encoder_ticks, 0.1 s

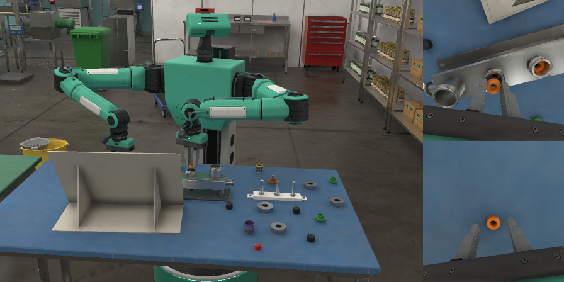R joints 95 53 -112 126 -98 74 -106, 447 -219 874, 0 1 -100, 0 -100 -1, 46. L joints 95 39 -95 115 93 -87 66, 507 131 968, 0 0 -100, -17 -99 0, 23. Torso joints 611. Base. Camera 1953 748 1634, -88 -33 -34, -36 93 2
3134,2646,778,3484,935,2887,844,46,3128,2487,971,3353,3102,1057,2799,23,611,0,0,2048

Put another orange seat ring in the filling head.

3116,2642,771,3480,914,2876,849,46,3115,2484,964,3351,3084,1067,2801,10,611,0,0,2048
